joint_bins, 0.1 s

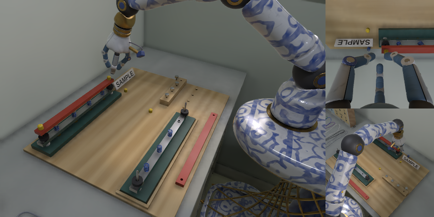R joints -23 48 -25 67 20 52 -61, 705 96 139, 30 -1 -96, 49 86 15, 25, tips 0 -20 146, 18 10 147, -18 11 147. Torso joints 544. Base. Camera 217 749 564, 31 -73 -61, -90 -43 6

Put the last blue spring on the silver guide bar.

137 141 130 109 129 132 127 45 128 128 128 128 128 128 128 128 128 128 128 128 128
